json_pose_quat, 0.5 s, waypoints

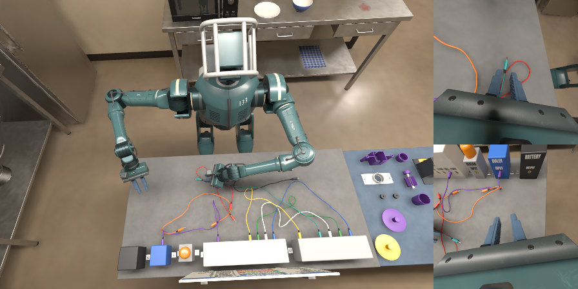R 412 -413 171, 61 19 -77, 29 -96 0, 22. L 341 -124 63, -18 -63 -75, -96 27 0, 19. Base. Camera 702 -68 1159, -45 1 -89, 6 100 -2
{"right": {"position": [0.412, -0.413, 0.171], "rotation": [0.051, -0.931, -0.138, -0.335], "gripper": 0.022}, "left": {"position": [0.341, -0.124, 0.063], "rotation": [0.281, 0.568, -0.745, 0.211], "gripper": 0.019}, "base": [0.000, 0.000, 0.000]}

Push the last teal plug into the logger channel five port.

{"left": {"position": [0.330, -0.160, 0.026], "rotation": [0.279, 0.573, -0.741, 0.212], "gripper": 0.015}}
